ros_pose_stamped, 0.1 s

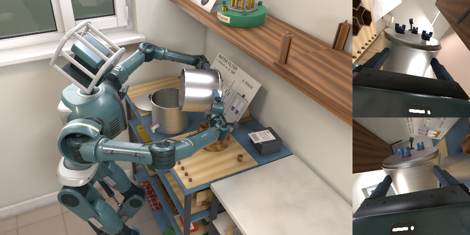R 538 126 291, -11 99 0, -10 -2 -99, 110. L 511 319 292, 14 -99 0, 11 1 99, 110. Base. Camera 447 -1115 1108, -5 81 -59, 100 6 0
right_pose: {position: {x: 0.5381, y: 0.1262, z: 0.2915}, orientation: {x: -0.709, y: -0.003, z: 0.077, w: 0.701}}
right_gripper: {position: 0.1100}
left_pose: {position: {x: 0.5112, y: 0.3191, z: 0.2916}, orientation: {x: 0.702, y: 0.087, z: 0.009, w: 0.707}}
left_gripper: {position: 0.1100}
base: {forward: 0.0000, left: 0.0000, turn_left: 0.000}

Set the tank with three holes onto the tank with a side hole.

right_pose: {position: {x: 0.5225, y: 0.1464, z: 0.2965}, orientation: {x: -0.702, y: 0.080, z: 0.171, w: 0.687}}
right_gripper: {position: 0.1089}
left_pose: {position: {x: 0.5028, y: 0.3086, z: 0.2949}, orientation: {x: 0.689, y: 0.175, z: -0.080, w: 0.698}}
base: {forward: 0.0001, left: 0.0000, turn_left: 0.000}
